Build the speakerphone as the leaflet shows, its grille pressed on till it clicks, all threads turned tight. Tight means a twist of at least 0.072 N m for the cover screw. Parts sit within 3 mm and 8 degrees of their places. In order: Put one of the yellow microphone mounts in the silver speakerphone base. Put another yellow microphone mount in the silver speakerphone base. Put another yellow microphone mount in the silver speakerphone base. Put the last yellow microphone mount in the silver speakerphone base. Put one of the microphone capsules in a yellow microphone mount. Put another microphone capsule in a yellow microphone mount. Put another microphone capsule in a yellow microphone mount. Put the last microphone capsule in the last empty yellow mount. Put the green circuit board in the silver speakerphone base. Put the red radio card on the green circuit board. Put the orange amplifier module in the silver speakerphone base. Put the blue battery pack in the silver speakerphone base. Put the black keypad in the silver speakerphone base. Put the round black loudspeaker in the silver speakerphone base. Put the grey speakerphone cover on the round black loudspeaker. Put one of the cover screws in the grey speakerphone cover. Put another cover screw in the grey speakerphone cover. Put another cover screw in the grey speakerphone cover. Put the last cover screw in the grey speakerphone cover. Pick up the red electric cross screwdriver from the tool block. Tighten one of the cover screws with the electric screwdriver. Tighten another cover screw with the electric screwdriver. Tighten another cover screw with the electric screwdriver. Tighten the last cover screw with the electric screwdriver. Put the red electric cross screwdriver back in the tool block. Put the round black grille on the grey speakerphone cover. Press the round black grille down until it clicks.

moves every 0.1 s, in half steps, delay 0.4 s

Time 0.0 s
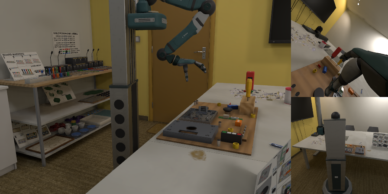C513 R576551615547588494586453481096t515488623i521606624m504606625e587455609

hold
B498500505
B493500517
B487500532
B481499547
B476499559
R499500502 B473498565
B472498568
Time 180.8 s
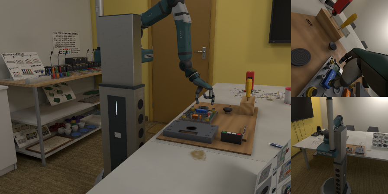C513 R583582577495598482592497461043t515507624i515587625m506543574e543446605

R533468523500494500500
R525478517502496501500
R517486511500496500500
R508494506
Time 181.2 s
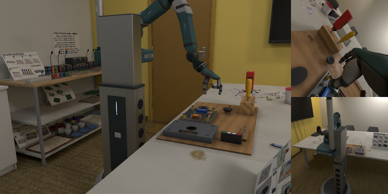C513 R595570585497598481596497471043t515507624i515587625m506544574e542436614

hold
hold
hold
B499500500
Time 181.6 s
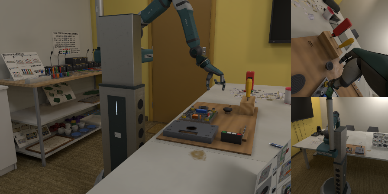C513 R599566588498598481597497474043t515507624i515587625m506544574e541433618

B495500501
B488500501
B482500499
B476500495
B471500495
B465501495
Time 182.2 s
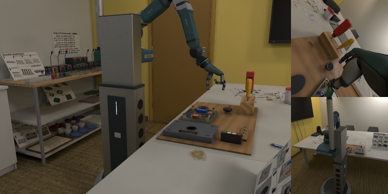C513 R600566588498598481597497475043t515507624i515587625m506544574e541433618

R500498500 B460501495
B455501497
B450501499
B446501500
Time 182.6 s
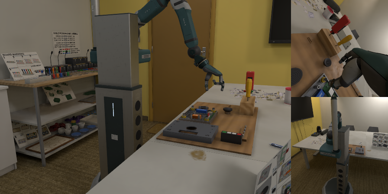C513 R595566581498598481597497476043t515507624i515587625m506544574e536433610

B442501501
B439501502
B436501504
B433501505
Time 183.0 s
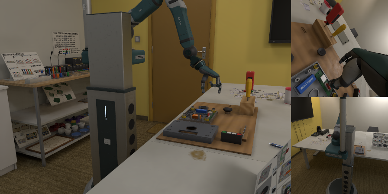C513 R586565564498598481597497477043t515507624i515587625m506544574e527433593

B431501506
B430501507
B428501508
B427501508
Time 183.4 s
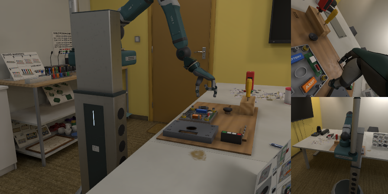C513 R574565542498598481597497477043t515507624i515587625m506544574e514433570

B428500508
B429500509
B429500507
B430500506
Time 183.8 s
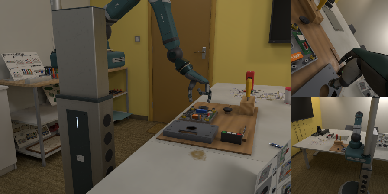C513 R560565516499598481598497479043t515507624i515587625m506544574e500433543

B433500506
B435500506
B438500506
B442500506
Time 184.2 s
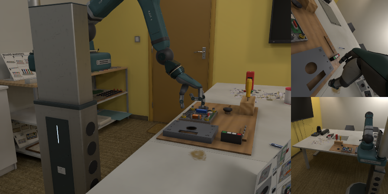C513 R546565490499598481598497481043t515507624i515587625m506544574e486433516

B445500505
B449500505
B454500505
B459500504
